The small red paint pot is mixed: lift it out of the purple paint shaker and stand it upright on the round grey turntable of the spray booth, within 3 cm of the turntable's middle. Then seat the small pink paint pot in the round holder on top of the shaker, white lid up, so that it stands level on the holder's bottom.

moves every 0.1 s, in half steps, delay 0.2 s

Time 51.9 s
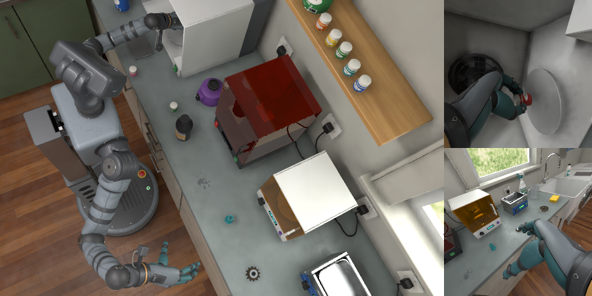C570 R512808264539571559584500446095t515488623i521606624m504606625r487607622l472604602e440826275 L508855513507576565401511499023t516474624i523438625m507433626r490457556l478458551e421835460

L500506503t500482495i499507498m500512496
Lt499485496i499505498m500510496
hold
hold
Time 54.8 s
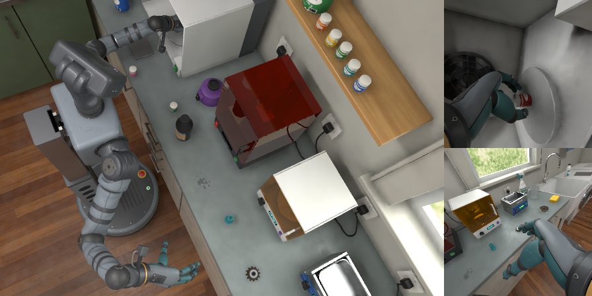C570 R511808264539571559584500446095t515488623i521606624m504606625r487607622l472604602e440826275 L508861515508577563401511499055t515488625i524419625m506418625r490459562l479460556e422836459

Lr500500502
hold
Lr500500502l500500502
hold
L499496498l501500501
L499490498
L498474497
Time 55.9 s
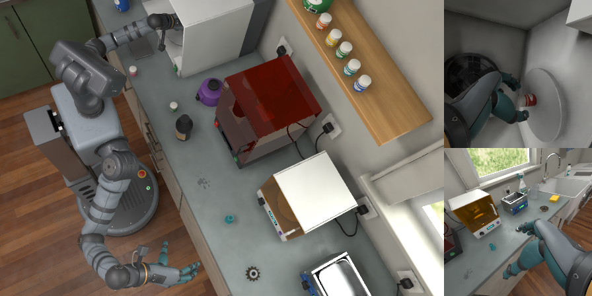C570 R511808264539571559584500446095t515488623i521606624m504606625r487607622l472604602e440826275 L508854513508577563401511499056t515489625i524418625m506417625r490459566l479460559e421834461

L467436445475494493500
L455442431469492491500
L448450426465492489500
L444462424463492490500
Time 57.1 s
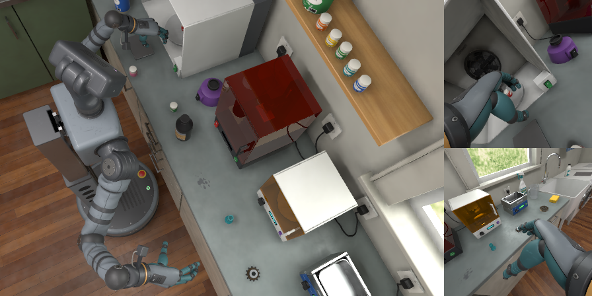C570 R511808263539571559584500446095t515488623i521606624m504606625r487607622l472604602e440826275 L475840471522597505407523471056t515489625i524418625m506417625r490459566l479460559e399846439

L420554469464494492500
L431548476471494494500e473504418
L444538484479494495500e476498441
L466524490486496498500e476492468
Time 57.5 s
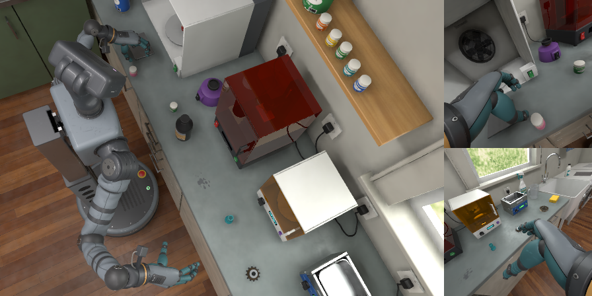C570 R511808263539571559584500446095t515488623i521606624m504606625r487607622l472604602e440826275 L458851462530593481411521460056t515489625i524418625m506417625r490459566l479460559e390849418

L486512498e485494489
L497504502
hold
hold
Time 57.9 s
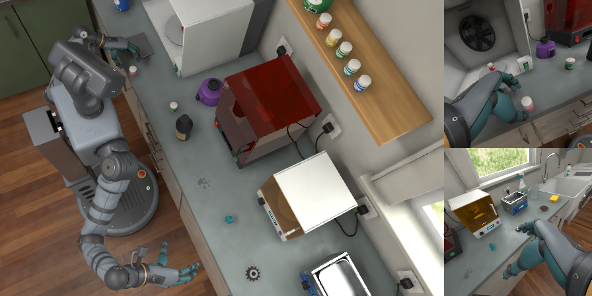C570 R511808263539570559584500446095t515488623i521606624m504606625r487607622l472604602e440826275 L452855460533591475412519457056t515489625i524418625m506417625r490459566l479460559e387848414

hold
hold
L502502503
hold
hold
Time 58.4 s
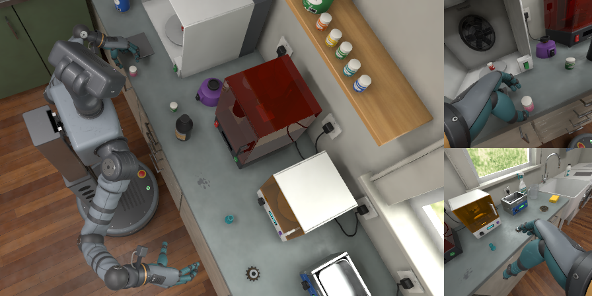C570 R511808263539570559584500446095t515488623i521606624m504606625r487607622l472604602e440826275 L452855460532591475412519457056t515489625i524418625m506417625r490459566l479460559e387848414

L501500502
hold
L503502500t500497500i500503500m500503500
L509512496t500495500i500505500m500505500e491496491
L515526489e482490486
L515536489t500496500i500504500m500505500e478488484
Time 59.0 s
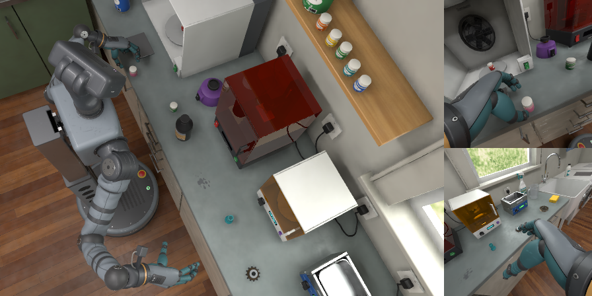C570 R511808263539570559584500446095t515488623i521606624m504606625r487607622l472604602e440826275 L453856460532591475412519457052t515487625i524420625m506420625r490459566l479460559e387848414

L512540493t500499500i500501500m500501500e479488485
L508536497t500492499i500504500m500503499r500500499l500500499e483490490
L502526499t500499500i500501500m500501500r500501500l500501500e488492494
L498514501t500492499i500504500m500504500r500500499l500500499e493496498
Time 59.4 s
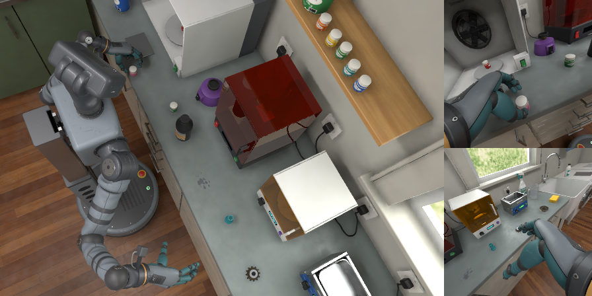C570 R511808263539570559584500446095t515488623i521606624m504606625r487607622l472604602e440826275 L455863458532591474412519457045t515484625i523424625m506423625r490459566l479460559e382845411

Lt500502500i500499500m500500501r500501500l500500501e497498500
hold
L501500502
Lt500498500i500503500m500503500
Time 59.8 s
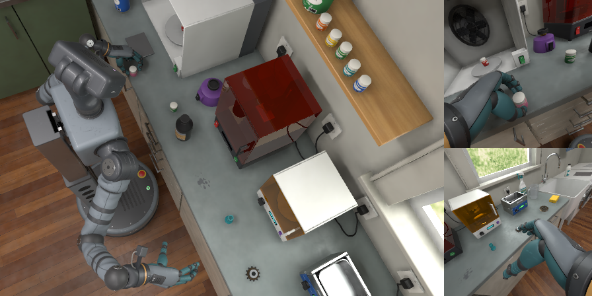C570 R511808263539570559584500446095t515488623i521606624m504606625r487607622l472604602e440826275 L455866458532591475412519457038t515479624i523426625m506426625r490460566l479461559e381845411

Lt500491500i500509500m500509500
Lt500489500i500512500m500513500
Lt500489500i500512500m500512500
Lt500502500i500505500m500500499
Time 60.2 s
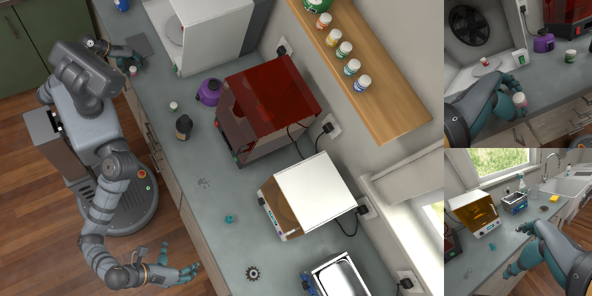C570 R511808263539570559584500446095t515488623i521606624m504606625r487607622l472604602e440826275 L455866458532591475412519457028t515475624i524432626m506432626r490460566l478461560e381845411

Lt500494498i500501499m500503498r500499500
Lt501487496i499503498m500506497r500499498l500500497
Lt501483496i499504498m500507498r500500497l501500497
Lt501488497r500500497
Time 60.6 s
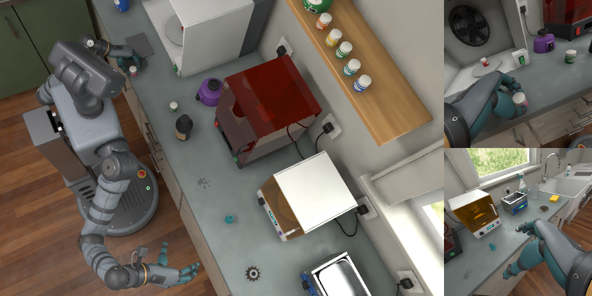C570 R511808263539570559584500446095t515488623i521606624m504606625r487607622l472604602e440826275 L455866458532591475412519457026t515475624i524434625m506433626r490460565l478461559e381845411

Li499505499r500500497l501499498
Lr500500497l501499498
Ll500500498
Lr500500497l500500498
L501496502
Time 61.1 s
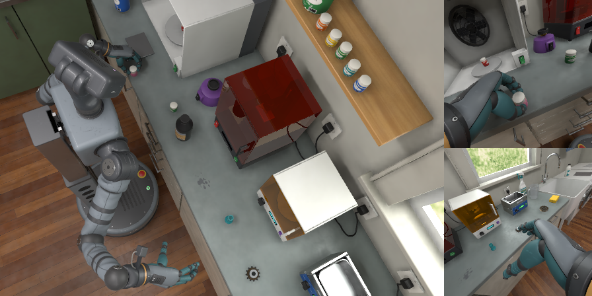C570 R511808263539570559584500446095t515488623i521606624m504606625r487607622l472604602e440826275 L455866458532591475412519457025t515474624i524435625m507433626r490460561l479460555e381845411

L501478502r500499497l500499498
L501460502
L509458499
L522468496500498500500r500499498l500499498
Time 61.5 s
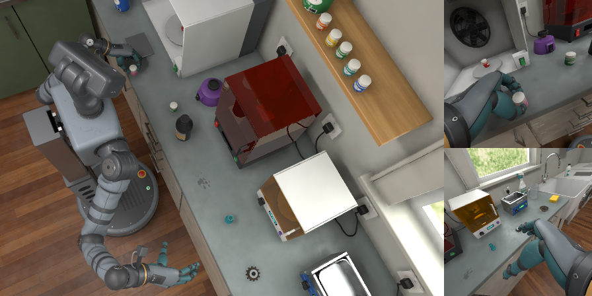C570 R511808263539570559584500446095t515488623i521606624m504606625r487607622l472604602e440826275 L456861458532591475412519457025t515474624i523435625m507433626r490459558l478459553e381844413

L546490491500494500500
L569508482498490501500
L586512469498486501500t501487497m499507497r499498499
L594510459500486500500t501485496i499506498m499508497
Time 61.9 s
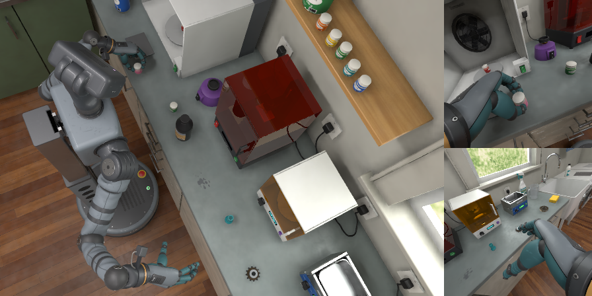C570 R511808263539570559584500446095t515488623i521606624m504606625r487607622l472604602e440826275 L467858455533591476414518452025t515474624i523435625m507433626r490458556l478458551e385847417

L594500449502490499500t501484496i499507498m499509497e558526497
L588492441t501483496m500509497e558522505
L582486435500496500500e558518512
L579482432e563516518
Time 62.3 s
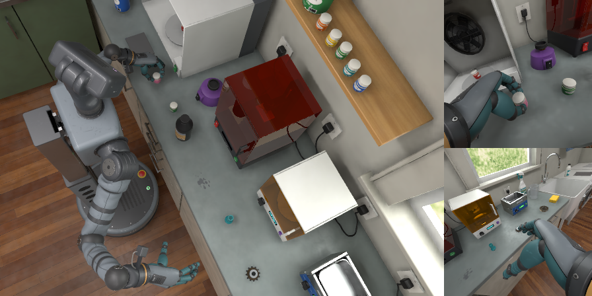C570 R511808263539571559584500446095t515488623i521606624m504606625r487607622l472604602e440826275 L488858443534591478417518447024t515474624i523435625m506434625r490457556l478458551e398853417

L580478434e571512532
L581476438499498498500e584508530
L585468450499496498500e600500536
L589460462500496500500e611486550
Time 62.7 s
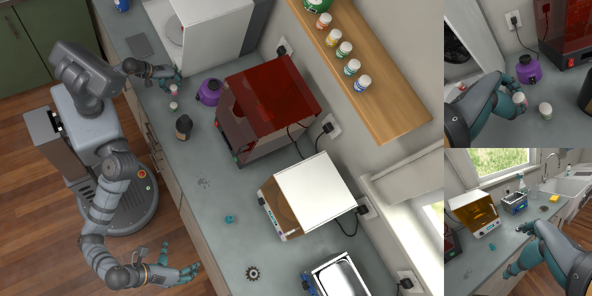C570 R511808263539570559584500446095t515488623i521606624m504606625r487607622l472604602e440826275 L504854430535591479418518445024t515474624i523435625m506434625r490457556l478458551e414855422

L587454491500494500500e613470559
L583448516500490500500e606460556
L576446536500490500500e594452547
L568446549500492500500e578454532
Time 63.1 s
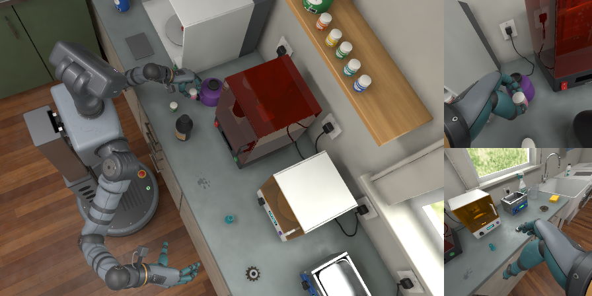C570 R512808263539571559584500446095t515488623i521606624m504606625r487607622l472604602e440826275 L524844427535592481421518441024t515474624i523435625m506434625r490457556l478458551e438850434

L557462547499494498500e557464517
L547482537499494498500e535472517
L532502526e513484515
L519516519
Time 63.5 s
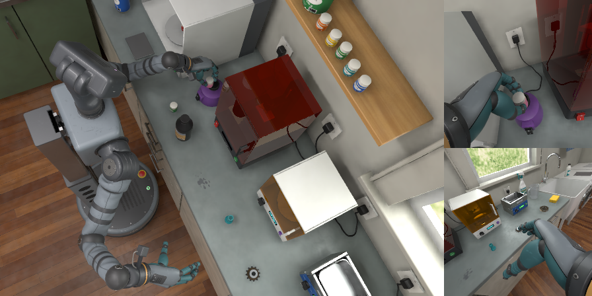C570 R512808263539571559584500446095t515488623i521606624m504606625r487607622l472604602e440826275 L537836436536592482425517436024t515474624i523435625m506434625r490457556l478458551e452841440

L509514509t500483495
hold
hold
hold
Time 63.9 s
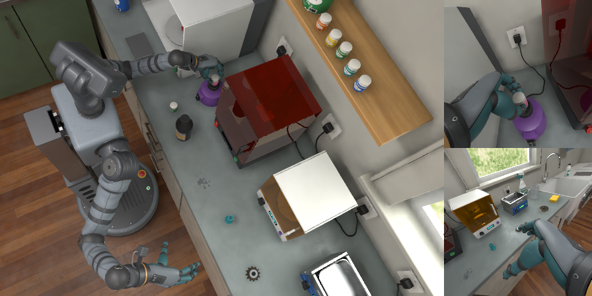C570 R511808263539571559584500446095t515488623i521606624m504606625r487607622l472604602e440826275 L540839439536592483425517436024t515474624i523435625m506434625r490457556l478458551e452841441

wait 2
L494496502
hold
L496498501
hold
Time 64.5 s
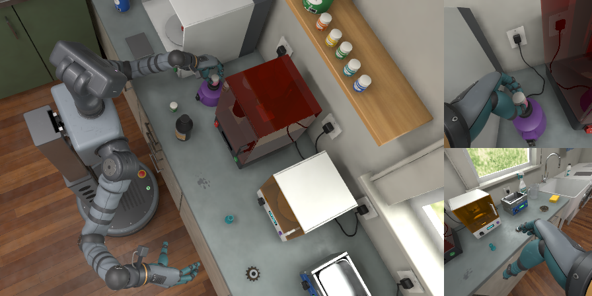C570 R512808263539571559584500446095t515488623i521606624m504606625r487607622l472604602e440826275 L540838439536592483425518436024t515474624i523435625m506434625r490457556l478458551e452841441

hold
L498508501501500502500
L498518501500500503500
L498522501500500503500
L497520500
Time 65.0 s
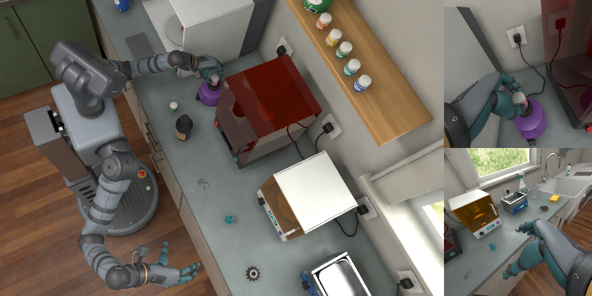C570 R512808263539571559584500446095t515488623i521606624m504606625r487607622l472604602e440826275 L540841439535592483425516436024t515474624i523435625m506434625r490457556l478458551e451841440

L496518501
L497516502
hold
hold
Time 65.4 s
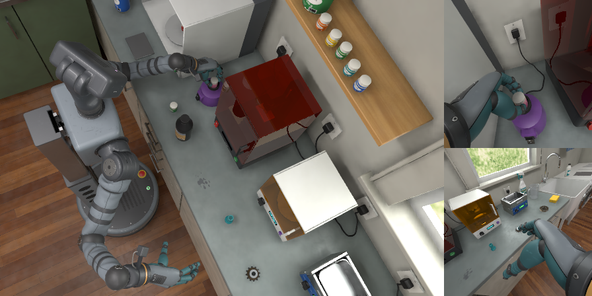C570 R511808263539571559584500446095t515488623i521606624m504606625r487607622l472604602e440826275 L540845439535592483425516436024t515474624i523435625m506434625r490457556l478458551e449842440

Lt500487497i500505499m500507498
Lt500496499i500502499m500502499
Lt500501500i500499500m500499500
L498498501t500501500m500499500
L498496501t500502500i500498500m500498500
L497490500t500502500i500497500m500498500
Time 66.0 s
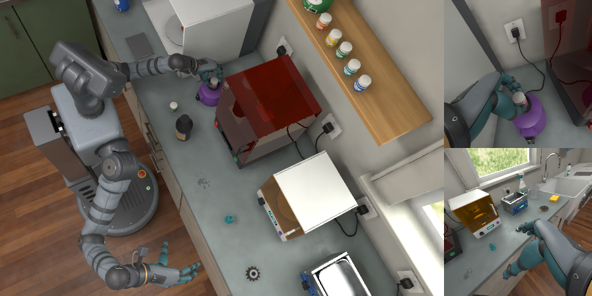C570 R512808263539571559584500446095t515488623i521606624m504606625r487607622l472604602e440826275 L540845439534592483425516436028t515476624i524434625m506432626r490457556l478458551e449842440

L496472501t500505500i500494500m500494500r500501501l500501501
L496454501t500510500i500489500m500489500r500501502
L493448498t500511500i500487500m500488500r500502506l501502505
L485454493r500501504l501501504
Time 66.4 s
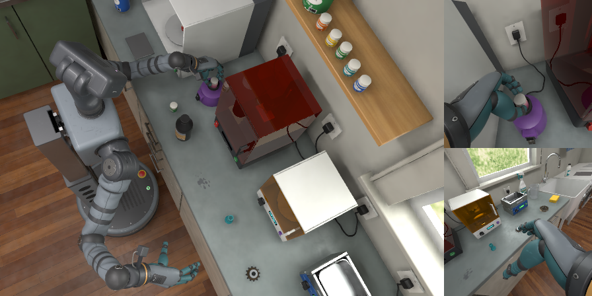C570 R512808263539571559584500446095t515488623i521606624m504606625r487607622l472604602e440826275 L540838439534592483425516436043t515483624i524425625m506424626r490458557l478459552e452840441

L468470486r501503504l501501506
L449482478r500501505
L429492468l500501504
L419498460l500500502
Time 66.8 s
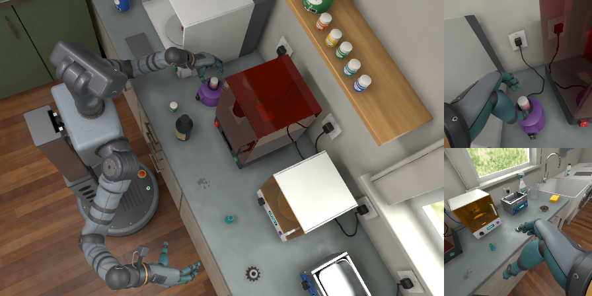C570 R512808263539571559584500446095t515488623i521606624m504606625r487607622l472604602e440826275 L532832434535592483425517436056t515489624i524418625m506418626r490460564l479461558e453840441

L419506460
L425510466r500500501e462520498
L437510472
L455508479
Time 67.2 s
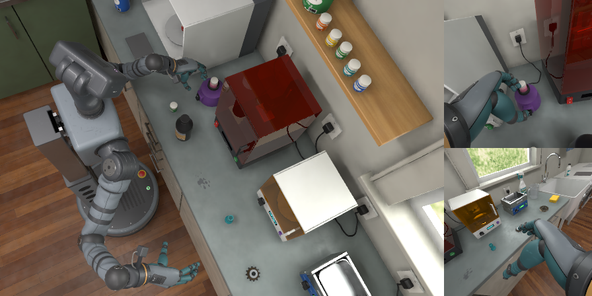C570 R511808263539571559584500446095t515488623i521606624m504606625r487607622l472604602e440826275 L515833426535592483425517436056t515489624i524418625m506418626r490460566l478461560e444845440

L475506489
hold
hold
hold
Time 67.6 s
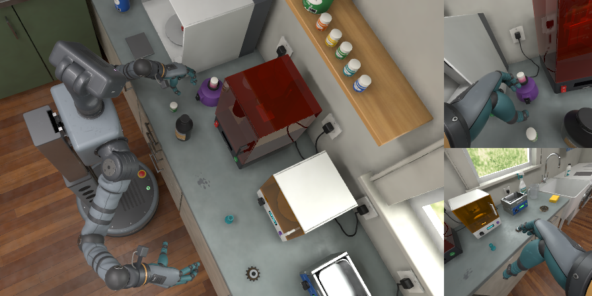C570 R511808263539571559584500446095t515488623i521606624m504606625r487607622l472604602e440826275 L511834424535592483425517436056t515489624i524418625m506418626r490460566l478461560e441847439

hold
hold
hold
hold
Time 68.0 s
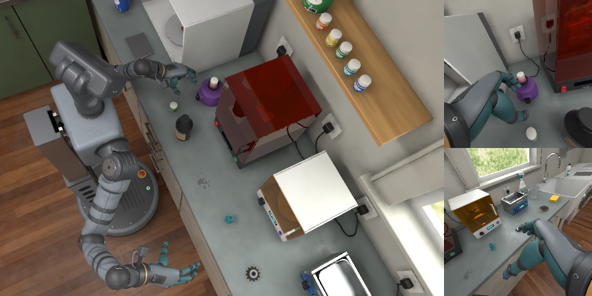C570 R512808263539571559584500446095t515488623i521606624m504606625r487607622l472604602e440826275 L511834424534592483425516436056t515489624i524418625m506418626r490460566l478461560e441847439

hold
hold
hold
hold
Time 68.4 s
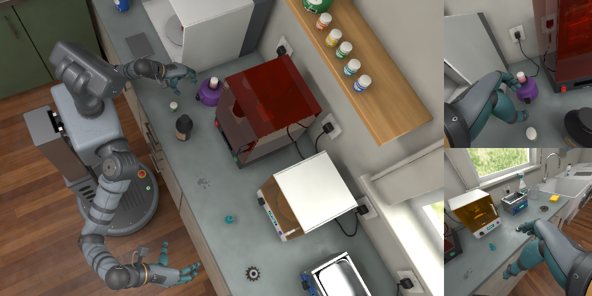C570 R512808263539571559584500446095t515488623i521606624m504606625r487607622l472604602e440826275 L511834424534592483425516436056t515489624i524418625m506418626r490460566l478461560e441847439

hold
hold
hold
hold
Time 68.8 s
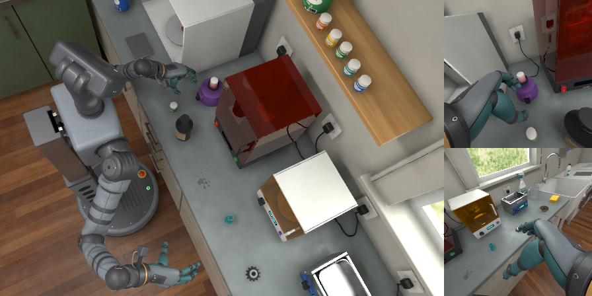C570 R512808263539571559584500446095t515488623i521606624m504606625r487607622l472604602e440826275 L511834424534592483425516436056t515489624i524418625m506418626r490460566l478461560e441847439

done
